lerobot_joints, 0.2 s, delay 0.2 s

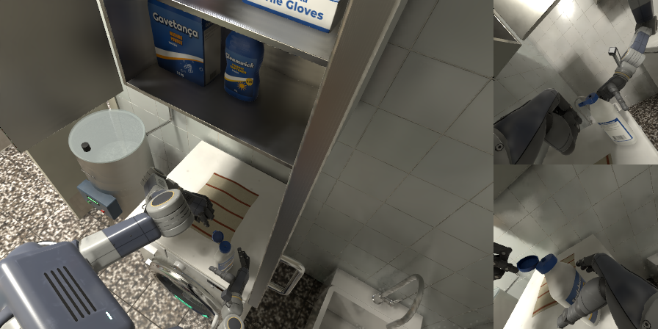R joints 99 35 -141 108 -48 -18 150, 439 -47 125, 39 85 -34, 91 -42 0, 96, tips 15 -12 123, 21 106 124, 4 106 125, -13 107 122, -28 104 102. L joints -26 99 127 86 -60 -110 -143, 479 64 217, 6 -53 -85, -10 84 -53, 0, tips 21 -44 80, 17 -48 124, 6 -44 74, -10 -40 66, -22 -39 60. Torso joints 684. Camera 100 -232 1187, 56 26 -79, 51 -86 8
{"right_j1.pos": 99.2, "right_j2.pos": 34.8, "right_j3.pos": -141.2, "right_j4.pos": 107.7, "right_j5.pos": -47.6, "right_j6.pos": -17.7, "right_j7.pos": 150.3, "right_grip.pos": 100, "right_thumb_x.pos": 15.0, "right_thumb_y.pos": -12.0, "right_thumb_z.pos": 123.1, "right_index_x.pos": 21.1, "right_index_y.pos": 105.7, "right_index_z.pos": 124.2, "right_middle_x.pos": 4.0, "right_middle_y.pos": 105.9, "right_middle_z.pos": 125.3, "right_ring_x.pos": -12.5, "right_ring_y.pos": 106.7, "right_ring_z.pos": 121.6, "right_little_x.pos": -28.1, "right_little_y.pos": 104.4, "right_little_z.pos": 102.2, "left_j1.pos": -26.0, "left_j2.pos": 98.6, "left_j3.pos": 126.9, "left_j4.pos": 86.4, "left_j5.pos": -59.9, "left_j6.pos": -109.9, "left_j7.pos": -143.4, "left_grip.pos": 0, "left_thumb_x.pos": 21.2, "left_thumb_y.pos": -44.2, "left_thumb_z.pos": 80.3, "left_index_x.pos": 17.2, "left_index_y.pos": -47.5, "left_index_z.pos": 124.5, "left_middle_x.pos": 6.2, "left_middle_y.pos": -43.5, "left_middle_z.pos": 74.4, "left_ring_x.pos": -10.1, "left_ring_y.pos": -40.3, "left_ring_z.pos": 66.5, "left_little_x.pos": -22.4, "left_little_y.pos": -38.5, "left_little_z.pos": 59.7, "t1.pos": 684.3}

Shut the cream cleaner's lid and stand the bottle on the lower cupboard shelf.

{"right_j1.pos": 96.3, "right_j2.pos": 30.1, "right_j3.pos": -139.9, "right_j4.pos": 104.4, "right_j5.pos": -47.9, "right_j6.pos": -19.1, "right_j7.pos": 148.4, "right_grip.pos": 93, "right_thumb_x.pos": 15.1, "right_thumb_y.pos": -4.0, "right_thumb_z.pos": 124.1, "right_index_x.pos": 21.0, "right_index_y.pos": 97.3, "right_index_z.pos": 125.4, "right_middle_x.pos": 4.0, "right_middle_y.pos": 98.7, "right_middle_z.pos": 125.3, "right_ring_x.pos": -12.5, "right_ring_y.pos": 99.3, "right_ring_z.pos": 121.7, "right_little_x.pos": -28.1, "right_little_y.pos": 99.4, "right_little_z.pos": 105.1, "left_j1.pos": -26.8, "left_j2.pos": 98.4, "left_j3.pos": 127.0, "left_j4.pos": 86.6, "left_j5.pos": -59.7, "left_j6.pos": -109.7, "left_j7.pos": -143.5, "left_grip.pos": 0, "left_thumb_x.pos": 21.3, "left_thumb_y.pos": -44.6, "left_thumb_z.pos": 81.0, "left_index_x.pos": 17.1, "left_index_y.pos": -47.6, "left_index_z.pos": 124.6, "left_middle_x.pos": 6.0, "left_middle_y.pos": -43.3, "left_middle_z.pos": 74.1, "left_ring_x.pos": -10.1, "left_ring_y.pos": -40.3, "left_ring_z.pos": 66.4, "left_little_x.pos": -22.4, "left_little_y.pos": -38.5, "left_little_z.pos": 59.7, "t1.pos": 684.3}
